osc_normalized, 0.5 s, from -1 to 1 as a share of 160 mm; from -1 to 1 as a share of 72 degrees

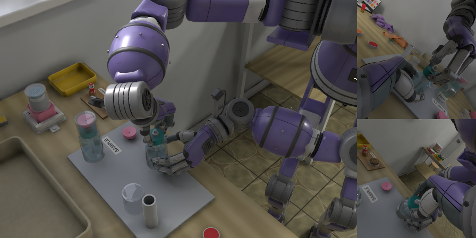R 434 -392 110, 0 0 -100, -100 1 0, 32, tips 15 24 124, 24 70 125, 6 71 125, -10 40 62. L 433 -386 52, 32 -90 -31, -94 -34 0, 47, tips 15 -14 124, 21 -75 125, 4 -76 125, -13 -73 121. Base. Camera 959 -62 769, -63 -32 -70, -45 89 0

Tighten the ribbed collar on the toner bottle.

[-0.001, 0.000, -0.002, -0.004, 0.001, -0.756, 0.65, 0.005, 0.059, -0.032, -0.001, -0.032, -0.013, -0.002, -0.033, -0.017, 0.000, 0.008, -0.026, 0.000, 0.000, 0.000, 0.000, 0.000, 0.000, 0.34, 0.000, 0.000, 0.000, 0.000, 0.000, 0.000, 0.000, 0.000, 0.000, 0.000, 0.000, 0.000, 0.000, 0.000, 0.000]
